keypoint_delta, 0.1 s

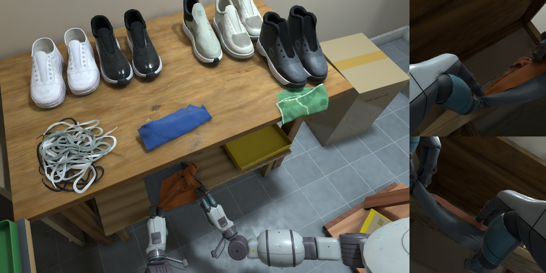R 3 1163 454, -53 31 79, -17 -95 26, 82, tips 21 7 153, 30 109 155, 6 109 155. L -173 1121 375, -16 64 75, 13 77 -63, 0, tips 22 -50 154, 30 -70 155, 6 -66 155. Base. Camera 1495, 1 83 56, 100 -1 0

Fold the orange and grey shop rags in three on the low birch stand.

R496505510495494506500482499t500500500i500500500m500501500 L500500500500501500500501500t502481493i499513496m501506497 B500500500
